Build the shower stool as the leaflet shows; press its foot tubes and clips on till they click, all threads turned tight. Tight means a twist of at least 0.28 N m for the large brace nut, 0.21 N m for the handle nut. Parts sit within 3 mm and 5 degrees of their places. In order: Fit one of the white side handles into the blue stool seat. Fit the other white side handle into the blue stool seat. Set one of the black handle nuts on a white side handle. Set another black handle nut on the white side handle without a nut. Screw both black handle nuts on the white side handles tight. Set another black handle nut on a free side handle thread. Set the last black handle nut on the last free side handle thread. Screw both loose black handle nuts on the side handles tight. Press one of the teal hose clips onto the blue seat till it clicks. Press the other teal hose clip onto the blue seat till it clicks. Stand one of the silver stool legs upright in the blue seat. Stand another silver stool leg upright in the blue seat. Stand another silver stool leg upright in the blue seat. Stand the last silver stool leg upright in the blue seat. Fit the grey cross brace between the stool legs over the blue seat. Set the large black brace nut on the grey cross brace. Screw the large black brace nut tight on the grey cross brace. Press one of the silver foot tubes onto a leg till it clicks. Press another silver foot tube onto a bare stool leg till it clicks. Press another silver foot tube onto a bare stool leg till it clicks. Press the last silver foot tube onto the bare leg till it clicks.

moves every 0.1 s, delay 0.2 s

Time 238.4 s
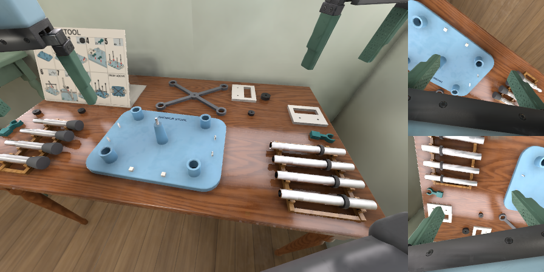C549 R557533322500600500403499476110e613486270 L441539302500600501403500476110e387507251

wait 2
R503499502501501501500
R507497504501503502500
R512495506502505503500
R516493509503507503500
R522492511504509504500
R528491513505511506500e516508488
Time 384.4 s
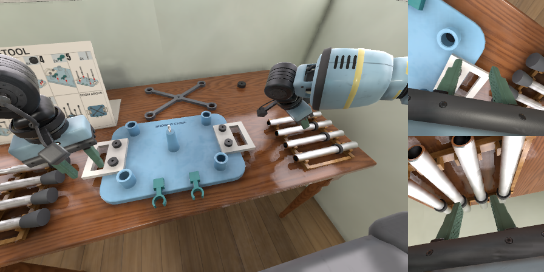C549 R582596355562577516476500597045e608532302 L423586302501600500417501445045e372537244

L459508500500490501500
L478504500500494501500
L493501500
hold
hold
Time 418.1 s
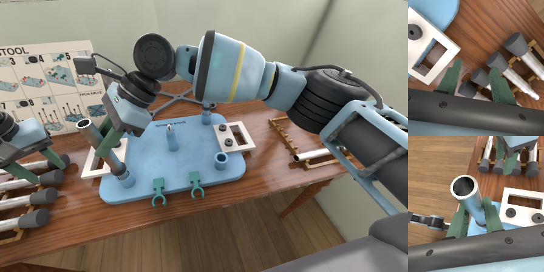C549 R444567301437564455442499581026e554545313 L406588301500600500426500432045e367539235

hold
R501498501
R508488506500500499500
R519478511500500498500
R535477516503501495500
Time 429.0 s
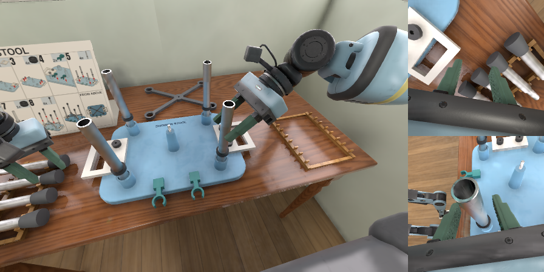C549 R509568316428564472464501593052e617540297 L406589301500600500426500432045e367539235

R514480505
R522477510503495498500
R526489513508483493500
R525508515512473490508
R519526514512466488500e473497519
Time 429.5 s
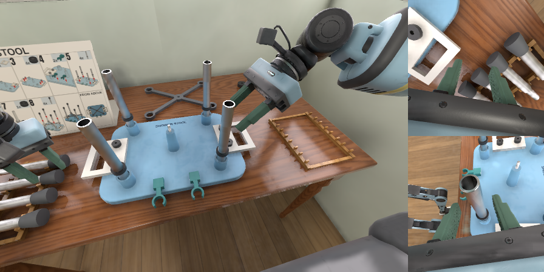C548 R517561320434568468454497589052e617537296 L405588301500600500426500432045e367539235

R515537512511462488506e466500522
R513540512509461489500e464504521
R512537512506463491500
R510530510504469493500
R507521506502478495500
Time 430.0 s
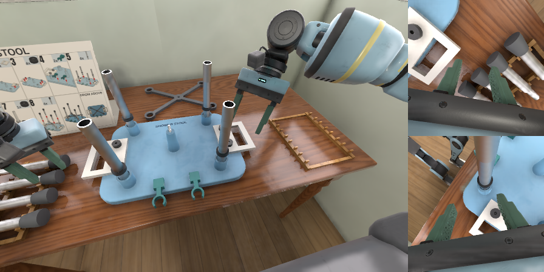C549 R526578327475584452409496541066e600539307 L405589301500600500426500432045e367539235

R504510503501489497500
hold
hold
hold
R499499500 L500499500
R500495500e499501500 L500495500e500502500
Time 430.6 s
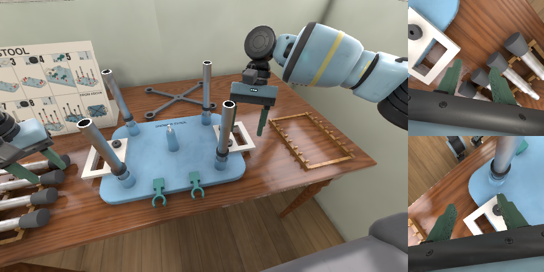C549 R527583329489586450402500522066e594540309 L405589301500600500426500432045e367539235

R500489500e499501499 L500488500e501501500
R500483500e497499498 L500483500e502497500
R499478499e496494498 L500479500e503491500
R500475499e496490498 L500475500e503488500
R500476500e496489498 L501475500501500500500e503487500
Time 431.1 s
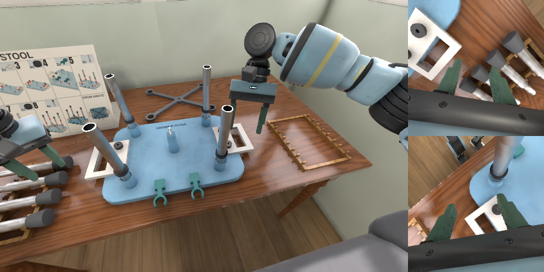C549 R527582331489586451402500522066e593545310 L405587303500600500426500432045e367543237

R500478500501500500500e496487498 L500478500e502486500
R500480500e497486498 L500481500e502485500
R500481500e497487498 L500481500e503485500
R500480500e496485498 L500480500e503484500
R500479500e496483498 L500479501e503482500
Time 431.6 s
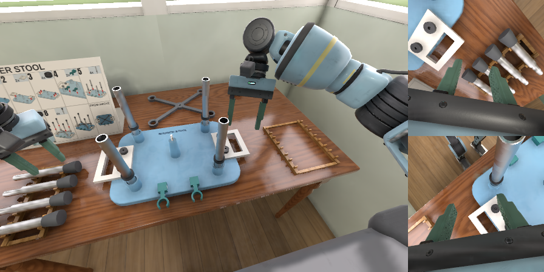C549 R526581333489587452402500522066e590549312 L404586305500600501426500432045e368547239

R500476500e496482498 L500477501e503481501
R500476500e496483498 L500476500e503482500
R500477500e496483498 L500477500e503482500
R500479500e496483498 L500479500e502481499
R500480500e497482498 L500479500e502482499
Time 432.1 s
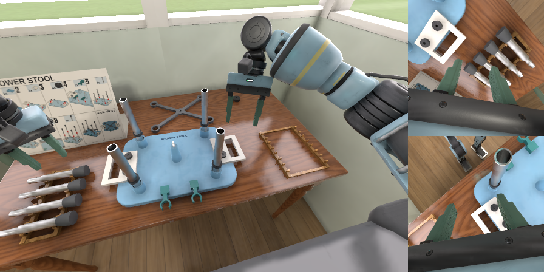C549 R525581337489587452402500522066e588552314 L403586309500600501427500432045e369549243

R500482500e497482497 L500481500e503484499
R500479500e497479497 L500480500e503482499
R500480500e497478497 L500480500e503481499
R500481500e498478496 L500481500e503482499
R500483500e497479496 L500483500e504483498
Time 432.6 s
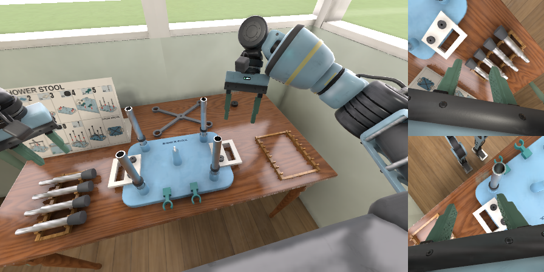C549 R525581341489587452402500522066e585553316 L403587313500600501426501432045e369551246

R500486500e497479495 L500486500e504483497
R500492500499500500500e497483495 L500492499e504487498
R500499499 L501499499499500500500e503496499
L500502500e502502501
hold
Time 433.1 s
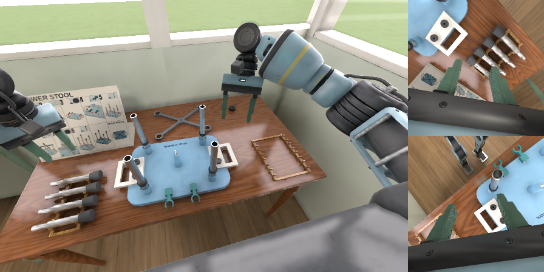C548 R523587345489586451402500522066e582555319 L401592317500600500427500432045e370555250

hold
R500498500
hold
L500499500 B502498503
B506494509
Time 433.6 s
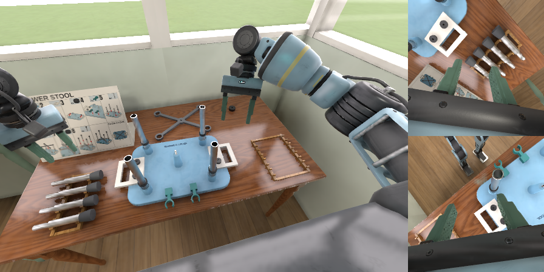C549 R523587345489586451402500522066e583555319 L401592317500600500427500432045e370556250

B512488518
B518483525
B523479533
B528475539
B532471544
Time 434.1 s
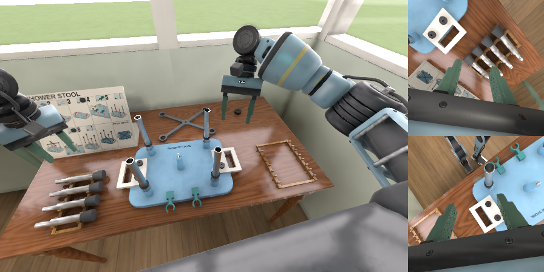C548 R523587345489586451402500522066e583555319 L401592317500600500427500432045e370556250

B535469548
B537467552
B538466555
B539465556
B539465555
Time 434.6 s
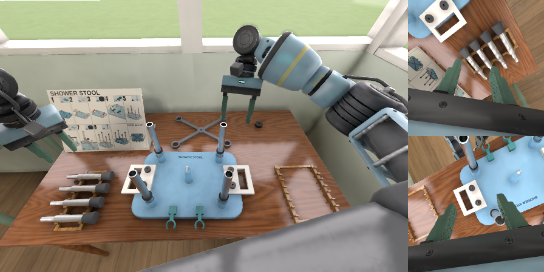C549 R523587345489586451402500522066e582555319 L401592317500600500427500432045e370556250

B539465554
B537467551
B534470548
B530473543
B526477537
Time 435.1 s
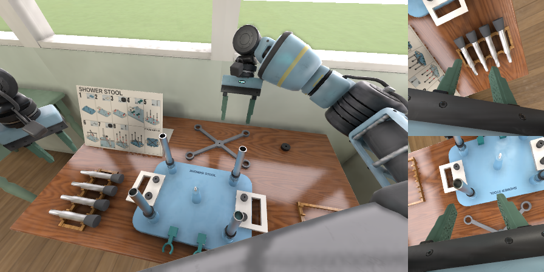C549 R523587345489586451402500522066e582555318 L401592317500600500427500432045e370555249

B521481530
B516485523
B510489515
B505495507
hold
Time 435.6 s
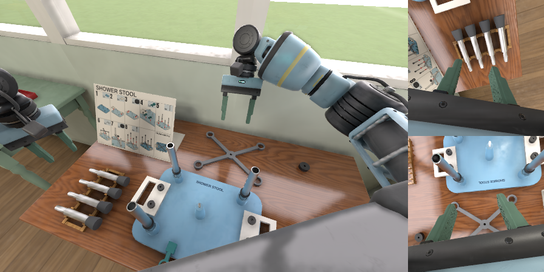C549 R523587345489586451402500522066e582555318 L401592317500600500427500432045e370555249

hold
hold
hold
hold
hold
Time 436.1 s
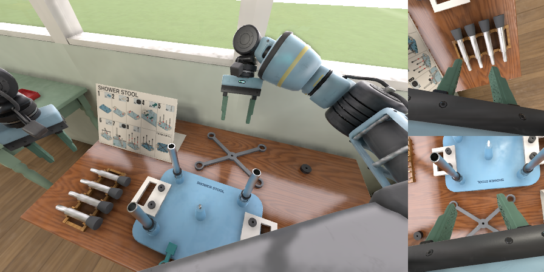C549 R523587345489586451402500522066e583555319 L401592317500600500427500432045e370555250

hold
R502514505505490504500e505496499
R505530511511479509500e509492499
R508541516514470511500e511494497
R509546518516465511500e509504497
R509550519517462510500e507514496
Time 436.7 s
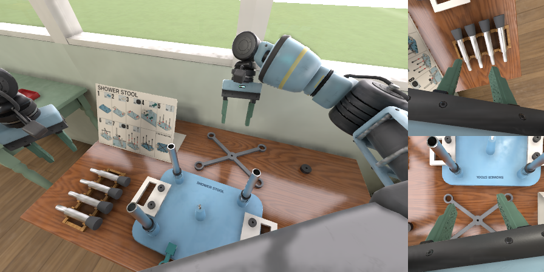C549 R524595348491590458400490501066e585553318 L401592317500600500427500432045e370555250

R509550519517461509500e507517496
R509549519516460507500e505519495
R509550518515459504500e504522495
R508549519515459502500e502520495
R508551517514462500500e501519495
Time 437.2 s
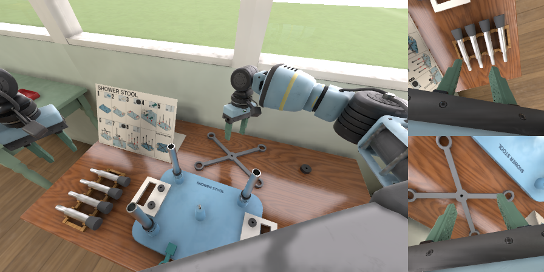C549 R529622358497598482427485433066e588562316 L401592317500600500427500432045e370555250

R506546513510473500500
R503540507505485500500
R501524502
R500508500501499500500
hold
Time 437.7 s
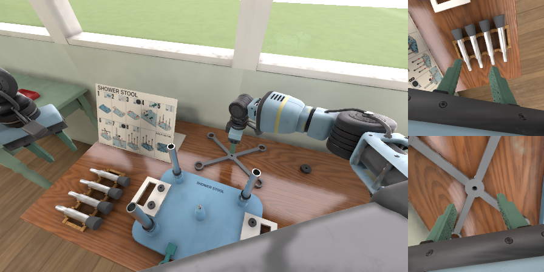C549 R532646365500600499469499405066e586571314 L401592317500600500427500432045e370555250

hold
R501514501
R501528501
R500533500
R500529501
